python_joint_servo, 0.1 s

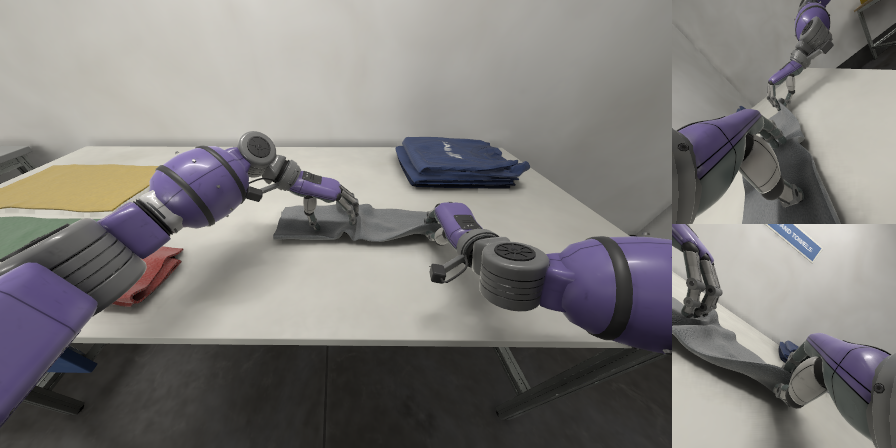R joints 120 65 -108 126 -5 -61 100, 589 -216 829, 58 0 -82, 82 0 58, 3, tips 18 41 122, 20 59 126, 4 58 124, -13 55 122. L joints 106 25 -64 65 110 -68 -62, 615 4 831, 3 -27 -96, 1 96 -27, 70, tips 15 -5 124, 21 -89 126, 4 -89 125, -12 -90 122. Torso joints 278. Base. Head 0 40. Camera 209 0 1169, 76 0 -64, 0 -100 0
right.servo_j([2.088, 1.133, -1.881, 2.203, -0.084, -1.066, 1.744])
right.gripper.move(0.003)
right.move_thumb(0.018, 0.041, 0.122)
right.move_index(0.020, 0.059, 0.126)
right.move_middle(0.004, 0.058, 0.124)
right.move_ring(-0.013, 0.055, 0.122)
left.servo_j([1.858, 0.431, -1.110, 1.142, 1.921, -1.184, -1.076])
left.gripper.move(0.070)
left.move_thumb(0.015, -0.005, 0.124)
left.move_index(0.021, -0.089, 0.126)
left.move_middle(0.004, -0.089, 0.125)
left.move_ring(-0.012, -0.090, 0.122)
torso.move(0.278)
base.move(0.000, 0.000, 0.000)
head.move(0.000, 0.701)

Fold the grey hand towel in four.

right.servo_j([2.096, 1.157, -1.892, 2.202, -0.090, -1.040, 1.746])
right.gripper.move(0.000)
right.move_thumb(0.017, 0.054, 0.117)
right.move_index(0.020, 0.046, 0.121)
right.move_middle(0.004, 0.055, 0.123)
right.move_ring(-0.013, 0.054, 0.122)
left.servo_j([1.856, 0.430, -1.109, 1.140, 1.922, -1.184, -1.079])
left.gripper.move(0.071)
left.move_thumb(0.016, -0.004, 0.124)
head.move(-0.001, 0.701)
